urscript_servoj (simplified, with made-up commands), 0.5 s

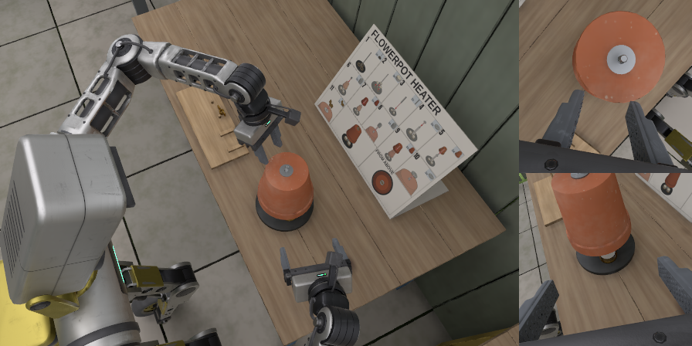R joints 42 37 -24 108 -92 79 -30, 468 -96 198, 21 79 -57, 97 -26 0, 104. L joints 101 42 -84 95 -79 87 -6, 486 139 240, 13 -23 -96, -87 -49 0, 45. Torso joints 394. Base. Camera 290 -289 1079, 16 41 -90, 91 -42 -3
right: servoj([0.7265, 0.6501, -0.4255, 1.8874, -1.6083, 1.3714, -0.5227])
right: rq_move(15)
left: servoj([1.7672, 0.7287, -1.4704, 1.6589, -1.3757, 1.5178, -0.0992])
left: rq_move(151)
set_torso([0.394])
set_base([0.000, 0.000, 0.0000])

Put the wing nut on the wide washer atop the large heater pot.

right: servoj([0.7273, 0.6500, -0.4261, 1.8872, -1.6089, 1.3717, -0.5220])
left: servoj([1.7342, 0.9396, -1.5427, 1.7515, -1.4534, 1.5135, 0.1154])
left: rq_move(140)
set_base([0.000, 0.000, 0.0001])
